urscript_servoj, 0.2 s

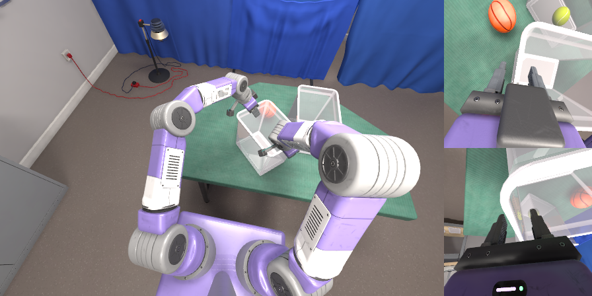R joints -35 30 -26 121 -59 33 110, 463 -177 210, 33 -30 -89, 74 67 5, 51. L joints -1 59 23 64 -28 44 -23, 643 -16 213, 28 -38 -88, -74 -67 5, 50. Torso joints 231. Camera 35 13 893, 49 10 -87, 19 -98 0
servoj([-0.6076, 0.5271, -0.4622, 2.1065, -1.0348, 0.5706, 1.9114]) # right
rq_move(118) # right
servoj([-0.0113, 1.0309, 0.3976, 1.1235, -0.4825, 0.7743, -0.3997]) # left
rq_move(121) # left
set_torso([0.231])

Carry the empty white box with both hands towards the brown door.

servoj([-0.6168, 0.4866, -0.4487, 2.1068, -1.0077, 0.6121, 1.8776]) # right
servoj([-0.0121, 1.0031, 0.4022, 1.1324, -0.4761, 0.7926, -0.3976]) # left
